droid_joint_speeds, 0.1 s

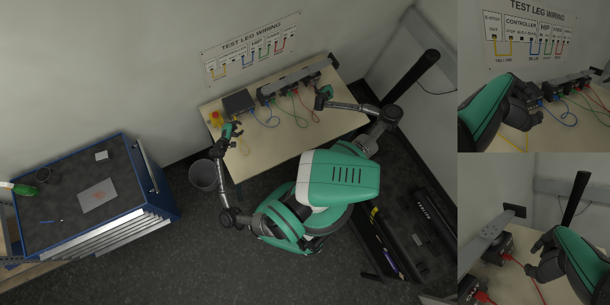R joints 80 93 -86 126 33 -95 151, 423 -504 143, 53 -21 -82, -25 -96 8, 12, tips 15 28 124, 15 67 125, 6 43 74, -10 40 66, -21 39 59. L joints 44 29 -30 98 85 -56 12, 534 2 203, -16 -75 -64, -84 44 -31, 13, tips 15 -27 124, 15 -67 125, 6 -43 74, -10 -40 66, -22 -39 60. Torso joints 274. Base. Camera 61 390 1620, 28 -16 -95, -66 -75 -6

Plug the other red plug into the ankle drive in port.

[0.06, 0.27, 0.12, 0.53, 0.15, -0.28, 0.06, 0.87, 0.000, 0.000, 0.000, 0.000, 0.000, 0.000, 0.000, 0.000, 0.000, 0.000, 0.000, 0.000, 0.000, 0.000, 0.000, 0.00, 0.00, 0.00, 0.00, 0.00, 0.00, 0.00, 0.87, 0.000, 0.000, 0.000, 0.000, 0.000, 0.000, 0.000, 0.000, 0.000, 0.000, 0.000, 0.000, 0.000, 0.000, 0.000, 0.000, 0.000, 0.000, 0.00]
